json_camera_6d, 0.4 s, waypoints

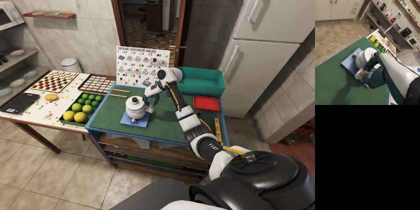R -36 -7 770, -4 66 75, -100 -4 -2, 20, tips 15 30 124, 24 63 125, 7 66 125, -10 41 64, -22 39 57. Base. Camera 701, 0 -68 -74
{"arm": {"position": [-0.036, -0.007, 0.770], "rotation": [-0.019, 0.753, -0.658, -0.999, -0.040, -0.016], "gripper": 0.020, "thumb": [0.015, 0.030, 0.124], "index": [0.024, 0.063, 0.125], "middle": [0.007, 0.066, 0.125], "ring": [-0.010, 0.041, 0.064], "little": [-0.022, 0.039, 0.057]}, "base": [0.000, 0.000, 0.000]}

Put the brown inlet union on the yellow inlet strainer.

{"arm": {"position": [0.125, -0.018, 0.757], "rotation": [-0.018, 0.742, -0.670, -1.000, -0.029, -0.005], "gripper": 0.019, "thumb": [0.015, 0.030, 0.124], "index": [0.023, 0.063, 0.125], "middle": [0.007, 0.064, 0.125], "ring": [-0.010, 0.041, 0.066], "little": [-0.021, 0.039, 0.059]}, "base": [0.000, 0.000, 0.000]}
